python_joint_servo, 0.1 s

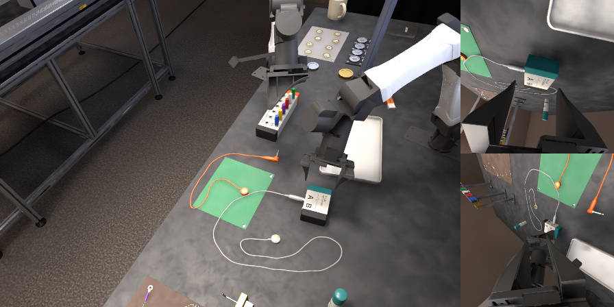R joints 36 -4 97 42 88 -90, 427 -80 242, 56 44 -70, -57 -42 -71, 34. L joints 34 19 96 40 114 48, 438 94 71, 54 12 -83, -31 95 -7, 75. Camera 943 268 792, -46 -46 -76, -63 77 -8
right.servo_j([0.632, -0.064, 1.689, 0.725, 1.544, -1.575])
right.gripper.move(0.034)
left.servo_j([0.588, 0.332, 1.682, 0.694, 1.983, 0.834])
left.gripper.move(0.075)

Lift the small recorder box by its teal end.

left.servo_j([0.588, 0.340, 1.682, 0.690, 1.992, 0.835])
